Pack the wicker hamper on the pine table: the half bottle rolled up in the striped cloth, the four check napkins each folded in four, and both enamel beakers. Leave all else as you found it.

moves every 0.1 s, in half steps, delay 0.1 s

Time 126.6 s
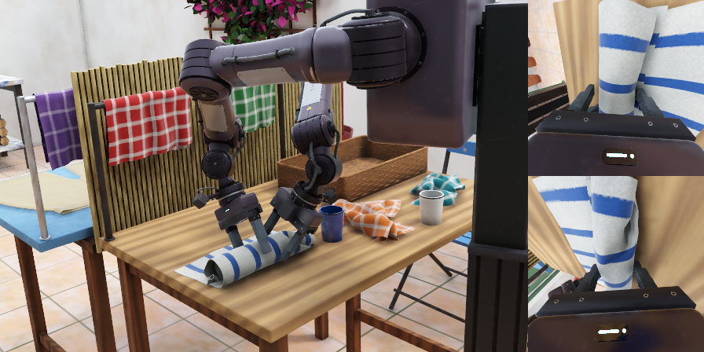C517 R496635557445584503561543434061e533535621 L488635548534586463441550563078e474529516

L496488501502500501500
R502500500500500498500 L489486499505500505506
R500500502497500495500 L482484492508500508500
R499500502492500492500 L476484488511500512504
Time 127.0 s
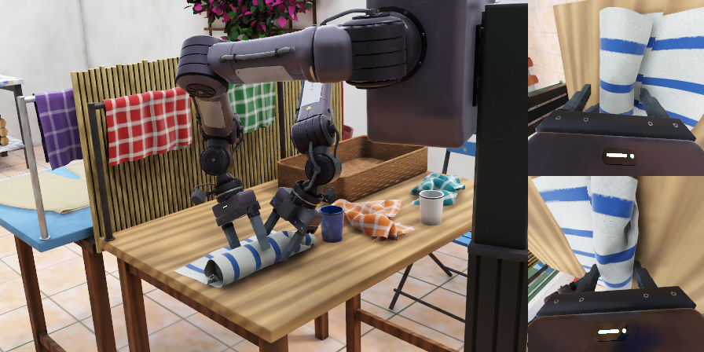C517 R496635557446584502562542433061e534535622 L486633548532588465440547565090e473527514

R499500502489500490500 L475486484514500513500
R499500502487502489500 L475490482516500512500
R499500502484502488500 L477492483516500514500
R499500502484500486500 L482492486517500516500
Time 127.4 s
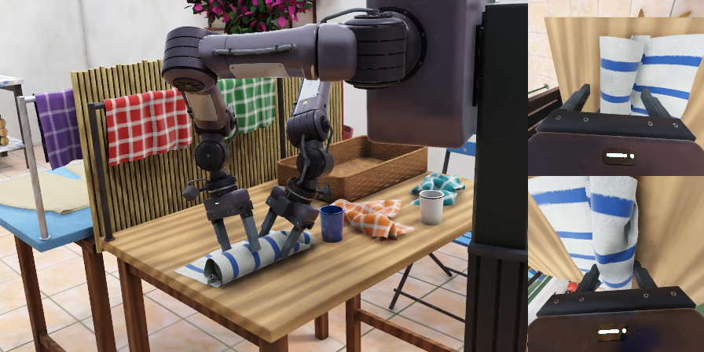C517 R496635558453588495565530430061e536533626 L480631544523594475436534569094e469522503

R497500503484500486500e514488521 L490494494519500518500
R497500503484500486500 L498496499519500518503
R497500505483500484500 L500496500519500518500
R497500505481500482500 L500498502521500519500e498490461
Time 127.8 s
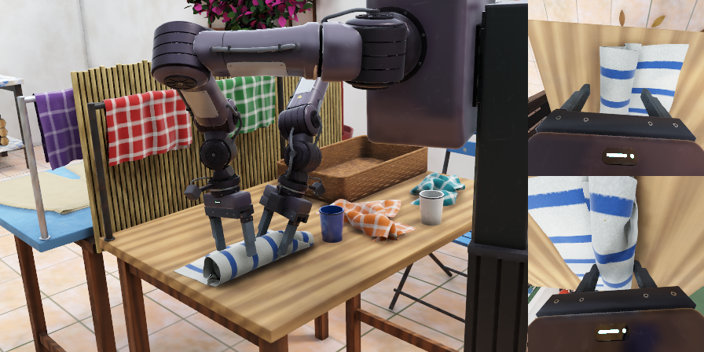C517 R495635559464592484567514427061e539530631 L478630543510599489433514573094e467519491

R497500503481502482500 L500500502521500519500
R497502503481502484500 L500498502521500519500
R497502505483500484500 L500498500521500519500
R497500505483500484500 L500500500521500519497
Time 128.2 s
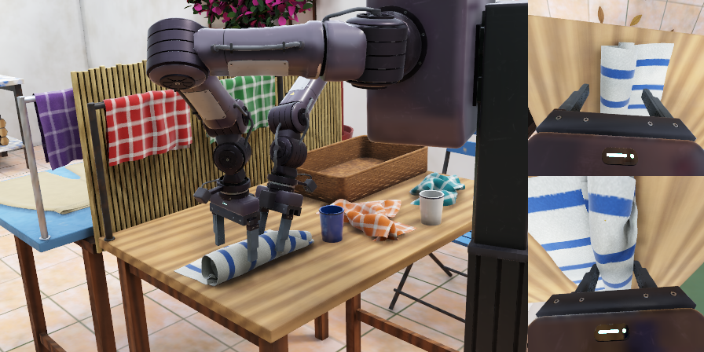C517 R494635560475592470568494427062e543531635 L477629544495600506432492573097e467518482

R497502503483500484500 L500502502520500520500e504520460
R499502504483500484500 L500502502519500518495e507528457
R499502502484500486500 L500504502519500518500
R499500504484500486500e500508500 L499504502519500516496e509528454
